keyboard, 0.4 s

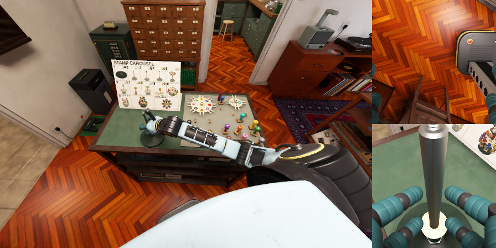R -198 509 385, -67 57 48, 58 0 82, 21, tips 19 -18 131, 19 18 131, -19 19 131, -19 -19 131. L -509 224 -54, 0 100 0, 90 0 43, 112, tips 19 66 131, 19 -66 131, -19 -66 131, -19 66 131. Base. Head -26 52. Camera 622, 0 79 61, 100 0 0

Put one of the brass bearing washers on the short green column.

R> f5 z24 thumb 0 -12 0 index 0 12 0 middle 0 18 3 ring 0 -18 3
